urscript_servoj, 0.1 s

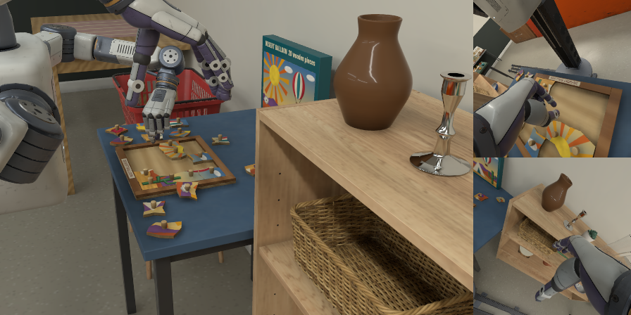R joints 51 132 -3 130 131 -75 27, 277 -332 419, 0 0 -100, 100 0 0, 96, tips 15 -12 123, 21 106 124, 4 106 125, -13 107 122, -28 104 102. L joints 79 74 -89 101 120 -91 -105, 392 357 76, 0 2 -100, 64 77 2, 0, tips 15 -36 125, 16 -57 126, 6 -44 72, -10 -40 64, -21 -39 57. Torso joints 600. Camera 108 -967 624, 34 84 -42, 93 -37 0
servoj([0.8986, 2.3083, -0.0579, 2.2627, 2.2877, -1.3127, 0.4743]) # right
rq_move(0) # right
set_thumb([0.015, -0.012, 0.123]) # right
set_index([0.021, 0.106, 0.124]) # right
set_middle([0.004, 0.106, 0.125]) # right
set_ring([-0.013, 0.107, 0.122]) # right
set_little([-0.028, 0.104, 0.102]) # right
servoj([1.3866, 1.2985, -1.5517, 1.7590, 2.1005, -1.5938, -1.8265]) # left
rq_move(255) # left
set_thumb([0.015, -0.036, 0.125]) # left
set_index([0.016, -0.057, 0.126]) # left
set_middle([0.006, -0.044, 0.072]) # left
set_ring([-0.010, -0.040, 0.064]) # left
set_little([-0.021, -0.039, 0.057]) # left
set_torso([0.600])

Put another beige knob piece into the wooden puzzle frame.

servoj([1.3897, 1.1824, -1.5404, 1.8444, 2.0556, -1.5456, -1.6321]) # left
rq_move(215) # left
set_thumb([0.015, -0.025, 0.124]) # left
set_index([0.014, -0.068, 0.126]) # left
set_middle([0.006, -0.044, 0.073]) # left
set_ring([-0.010, -0.040, 0.066]) # left
set_little([-0.021, -0.039, 0.060]) # left
